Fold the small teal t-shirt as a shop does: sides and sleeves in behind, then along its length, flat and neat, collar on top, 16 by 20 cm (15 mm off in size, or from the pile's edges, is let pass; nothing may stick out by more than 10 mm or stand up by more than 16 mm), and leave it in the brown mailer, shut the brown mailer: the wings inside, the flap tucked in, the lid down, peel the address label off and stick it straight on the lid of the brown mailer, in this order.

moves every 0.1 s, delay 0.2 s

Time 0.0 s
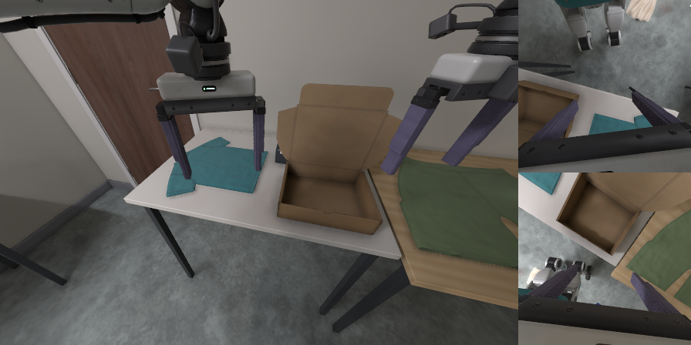C539 R576549317500600500598500519128e621497259 L482555321500600500402500481128e423495275 E489539

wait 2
R502500500500501500500
R504501499500502501500
R507501499500503501500
R509501498501504501500e505504492
R511502497501505502500e507505489
R513503496500506503500e509508489
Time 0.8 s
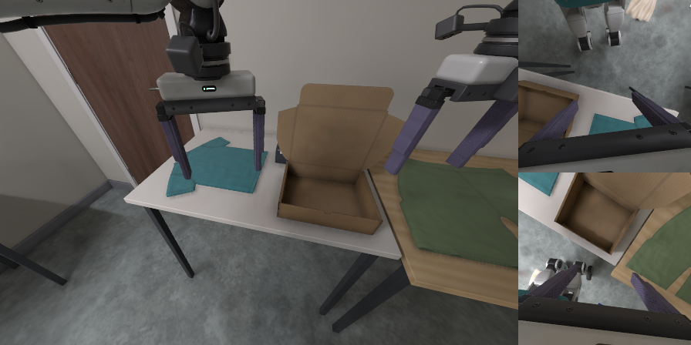C539 R579550317498600501599502513128e623499257 L482555321500600500402500481128e423495275 E489539

R514505496500507503500e510511489
R514507496500507504500e510513488
R514508495500507504500e511515487
R513509494500508505500e511518488
R510512494499507506500e511521490
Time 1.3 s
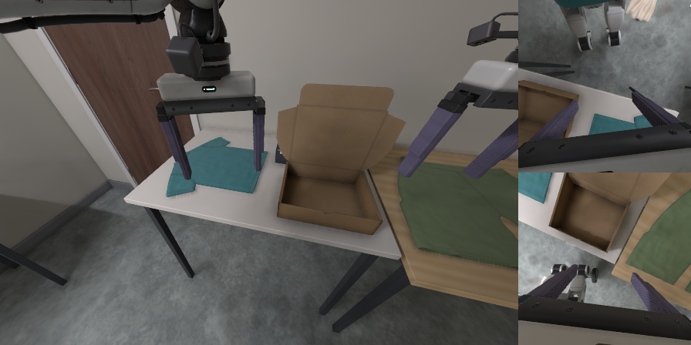C539 R586553315491600502600509502128e629506251 L482555321500600500402500481128e423495275 E489539

R508514495499506506500e510522492
R505515496499506506500e509523494
R501516496498505506500e509526496
R497518497498504507500e507527500
R493518498497503507500e506527503
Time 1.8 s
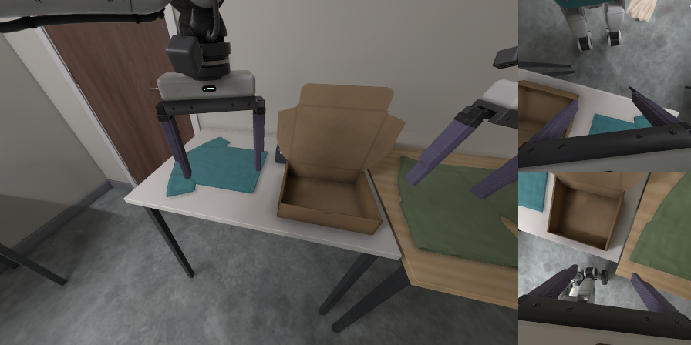C539 R589561312478598502597522489128e634519247 L482555321500600500402500481128e423495275 E489539

R488518499497501506500e504527508
R484517500498499506500e502527512
R480516502498498505500e501526515
R477513503498497504500e498522519
R474512503498496503500e496520522
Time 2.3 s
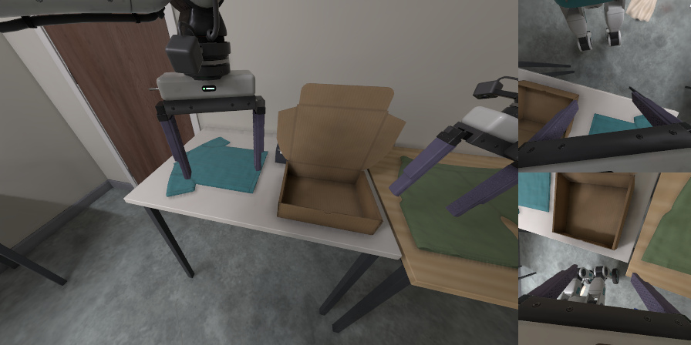C539 R582570312468595498594532488128e636533251 L482555321500600500402500481128e423495275 E489539

R473510503498495502500e494516524 Le500500500
R472507503499494500500e493512525
R471504503500493499500e491507528
R473504503500493497500e490502526 Le499499499
R476502502501493496500e490498525
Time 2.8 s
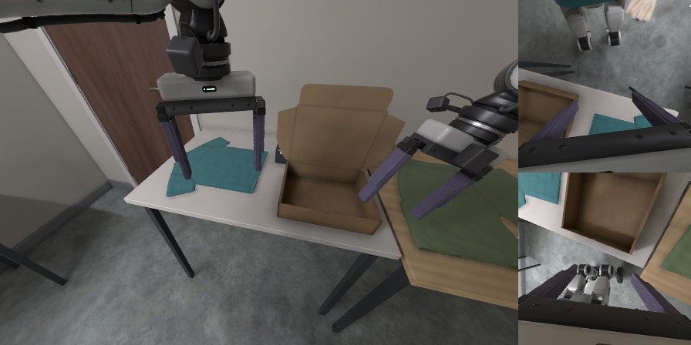C539 R566575314467594491594533498128e632542265 L482556321500600500402500481128e423495275 E489539

R478500502502493495500e489494524 Le500500499
R480499502502494495500e488491522 Le500500499
R483499502502495494500e488489519
R486498501503495493500e488486517
R489498501503495493500e489485515
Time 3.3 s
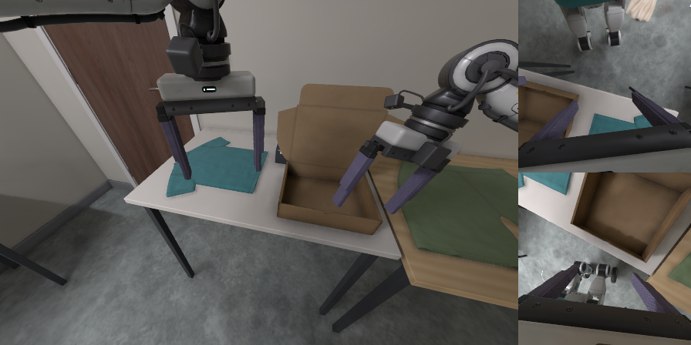C539 R556575315477597491597523508128e626538278 L482556321500600500402500481128e423495275 E489539

R492497502503496493500e490487513
R494497502503497493500e490484511
R495497502503497493500e492486509
R497497502503498494500e492486507
R498498502503499495500
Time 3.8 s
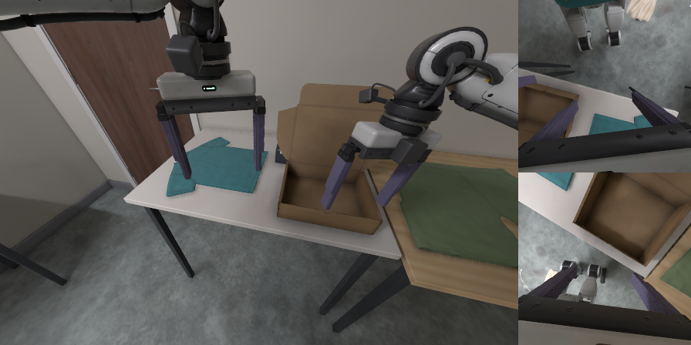C539 R551573316493600496598508517128e620529285 L482555321500600500402500481128e423495275 E489539

R499498501503499496500e494491504
R500498501502499496500
R500498501
R500499501500500499500e499495500
hold
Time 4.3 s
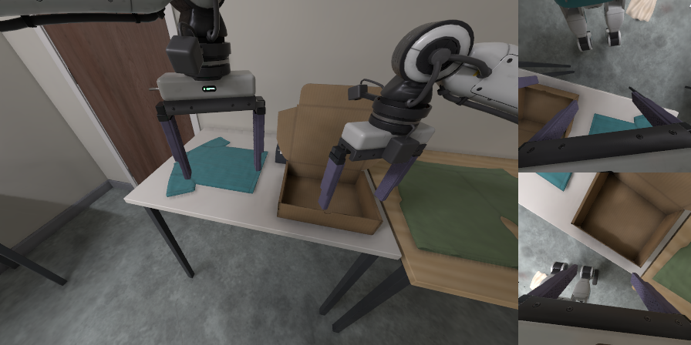C539 R551572316500600500598500518128e618525287 L482555321500600500402500481128e423495275 E489539

hold
hold
L483505492500500500488
L466509484500500500476
L459510480
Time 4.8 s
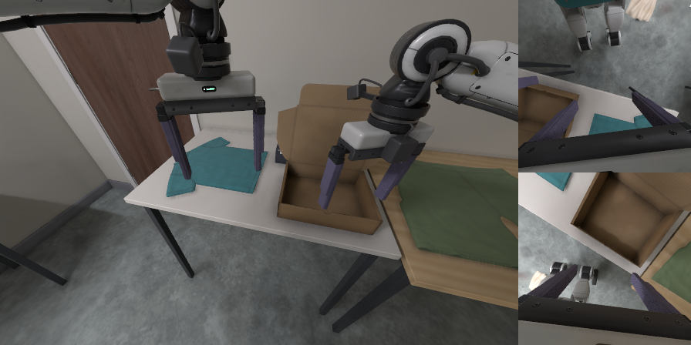C539 R551572316500600500598500518128e617524287 L479556320500600500402500481128e420495274 E489539

L460511480500500500470
L460511480
L460511480499500500488e464507477
L460511481e467508476
L460511481499500501488e468510475
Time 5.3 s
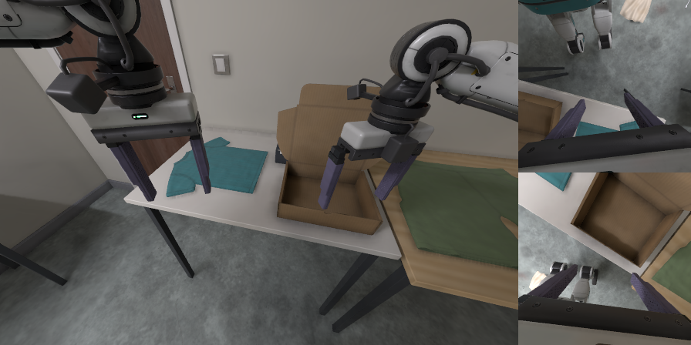C539 R551572316500600500598500518128e618524287 L455563308501600501402501481080e397498263 E489539

L460510480e469512473
L460510480499500500488e470514471
L460511481
L460511481500500501489
L460511480
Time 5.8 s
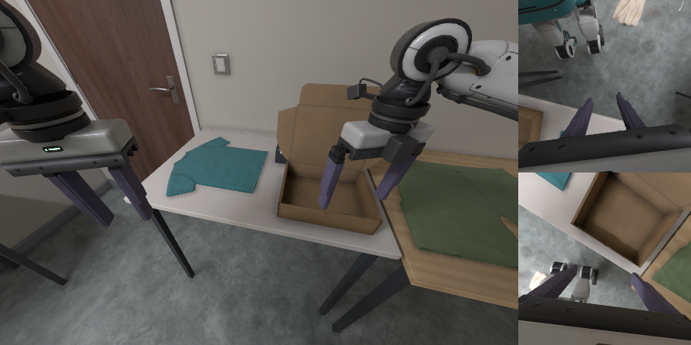C539 R551572316500600500598500518128e617524287 L436568299501600500402501481056e380506247 E489539

L463510482
L477506489499500500500
L492502496
hold
hold
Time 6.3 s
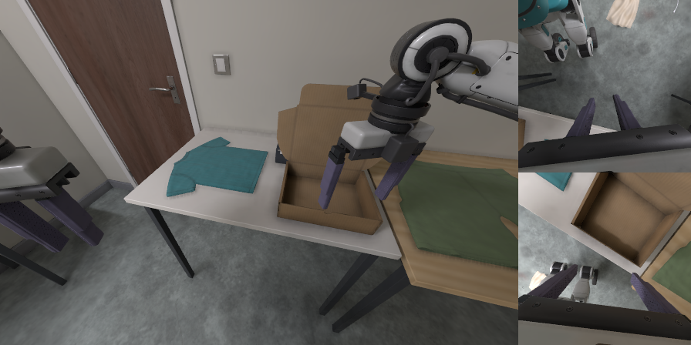C539 R551572316500600500598500518128e618524287 L421572292501600500402501481045e371514235 E489539

R500499500
R500495500e500495500 L500495500e501491500
R500487500e500487500 L501486500e501483500
R500480500e500480500 L501479500e501478501
R500477500e500477500 L500477500e501477501
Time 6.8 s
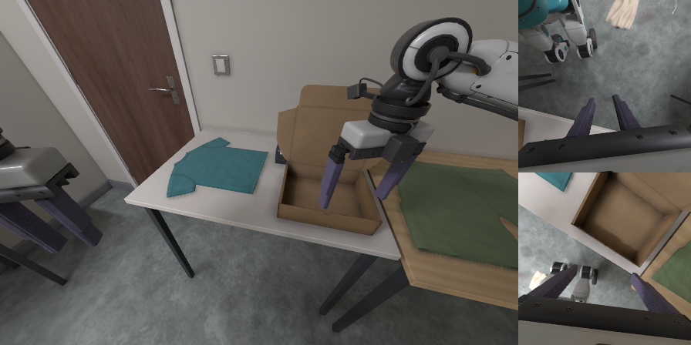C539 R551572316500600500598500518128e617525287 L421572291500600500402500481045e372514235 E489539

R500478500e500477500 L499478501e500477500
R500483499e500482500 L500484500e500482500
R500492500e500491500 L500492500
hold
hold
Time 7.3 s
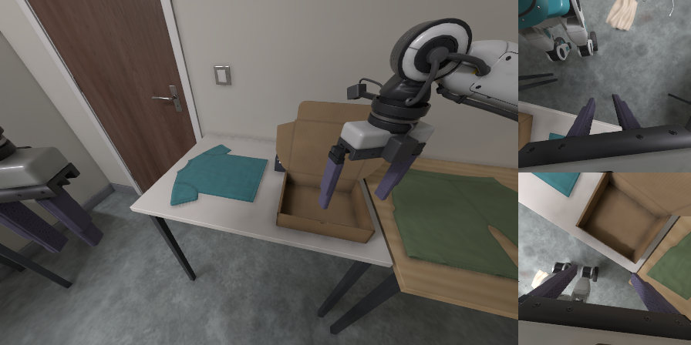C539 R551572316500600500598500519128e617524287 L421572292500600500402500481045e372513235 E489539

hold
hold
hold
B500500504
B500500512
B500500522
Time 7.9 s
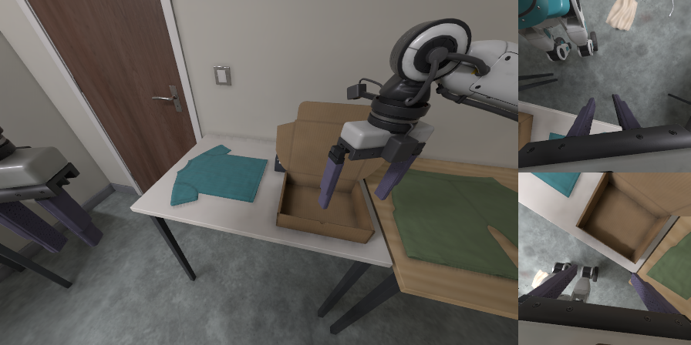C539 R551572316500600500598500518128e617524287 L421572292500600500402500481045e371513235 E489539

B500500531
R499500500 B500500541
L499500499 B500500549
B500500557
B500500563
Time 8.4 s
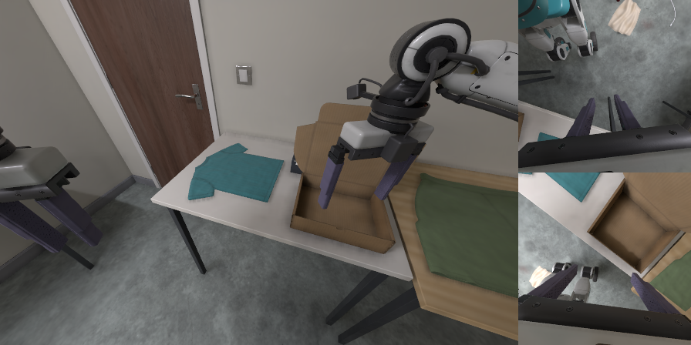C539 R551572316500600500598500519128e617524287 L421572291500600500402500481045e371513235 E489539

B500500569
R499500500 B500500574
R499500500501499500500 B500500578
B500500580
R500499500500500500500 L500500499 B500500580
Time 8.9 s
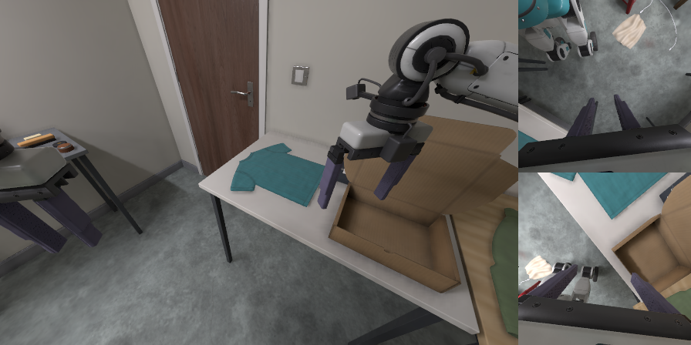C539 R551572316500600500598500519128e617524287 L421572291500600500402500481045e371513235 E489539

B500500580
R500500500 B500500579
B500500576
B500500572
B500500567
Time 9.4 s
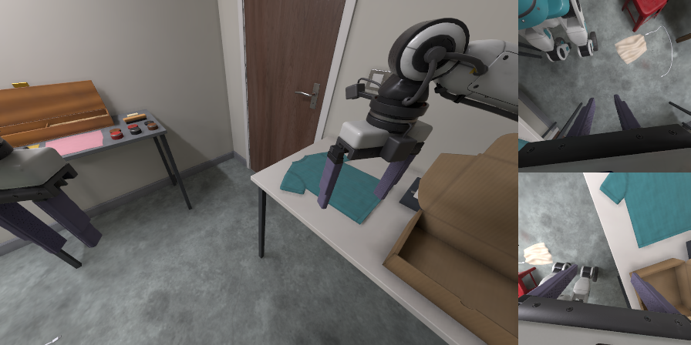C539 R551572317500600500598500519128e617524287 L421572291501600500402501481045e371514235 E489539

B500500561
B500500553
R501500500 B500500545
L501500501 B500500537
B500500528
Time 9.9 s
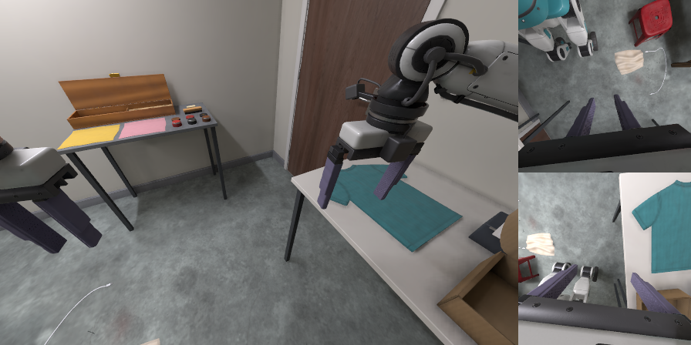C539 R551572317500600500598500519128e617524287 L421572291501600500402501481045e371514235 E489539

B500500518
R501500499 B500500508
B505500502
B515500500
L500500502 B528500500
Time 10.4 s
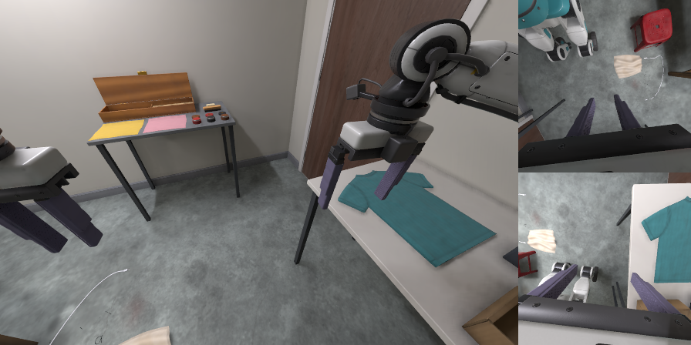C539 R551572316500600500598500519128e617524287 L421572292500600500402500481045e371514235 E489539

B540500500
L500501502 B550500500
B557500500
B562500501
B563500501
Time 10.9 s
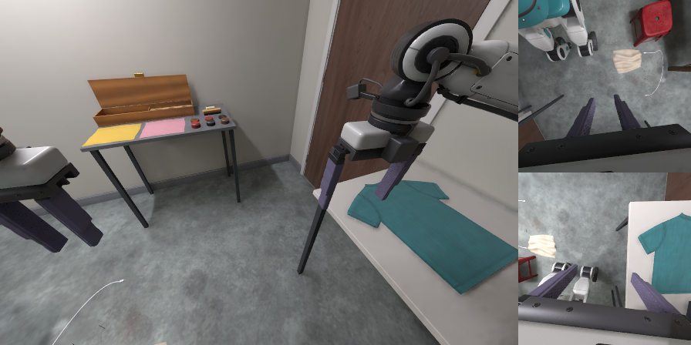C539 R551572316500600500598500519128e617524287 L421572292500600500402500481045e371513235 E489539

B562500501
B559500500
B554500500
B545500500
B534500500
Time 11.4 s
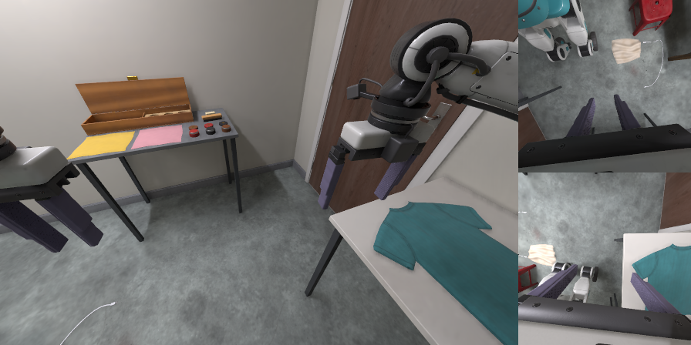C539 R551572316500600500598500519128e618524284 L421572291500600500402500481045e372513232 E489539

B523500500
B510500500
B502500498
B501500492
B504500483
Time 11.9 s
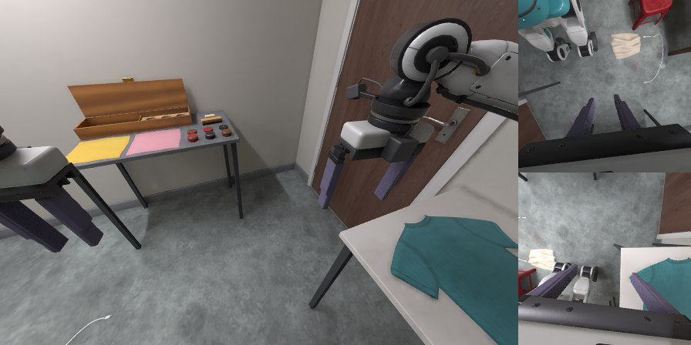C539 R551572316500600500598500519128e617524287 L421572291500600500402500481045e372513235 E489539

B507500475
R501500501 B509500468
B511500462
R501500500500501500500 L501500501 B512499455
B514499449
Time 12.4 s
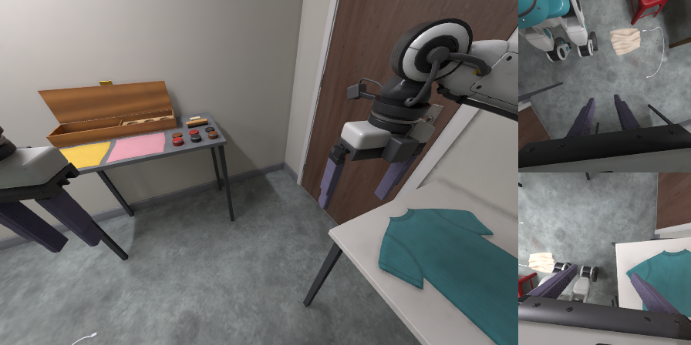C539 R551572316500600500598500519128e618524287 L421572292500600500402500481045e372513235 E489539

B515499443
B517499437
B518499432
B519499428
B520499425
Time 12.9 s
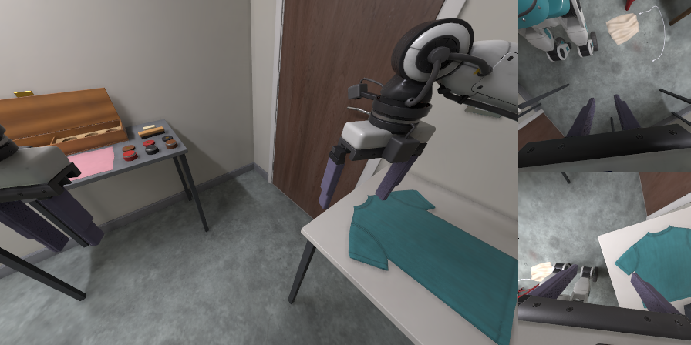C539 R551572316500600500598500518128e618524287 L421572292500600500402500481045e372513236 E489539

R501500499 B520499422
B521498420
B522498418
B522498417
B522498416
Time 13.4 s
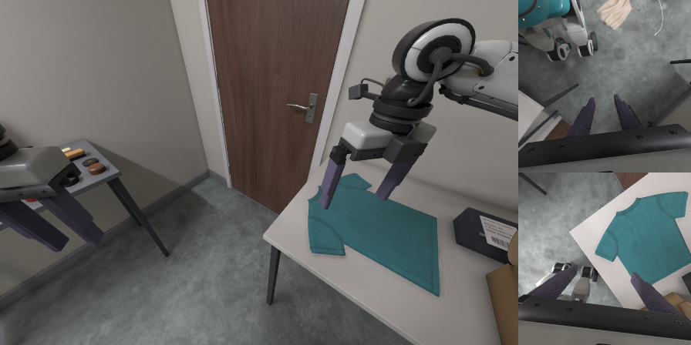C539 R551572316500600500598500518128e618524286 L421572292500600500402500481045e372513236 E489539

B522498417
B521499418
B521499420
B520499422
B520498425
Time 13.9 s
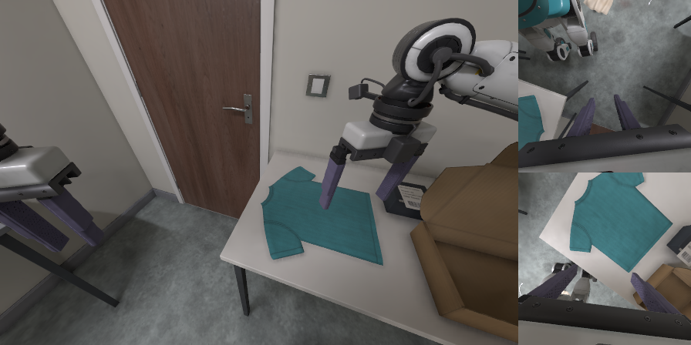C539 R551572316500600500598500518128e618524286 L421572292500600500402500481045e372513236 E489539

B519498429
R500500500 B517499434
B516500439
B515500444
B513499450
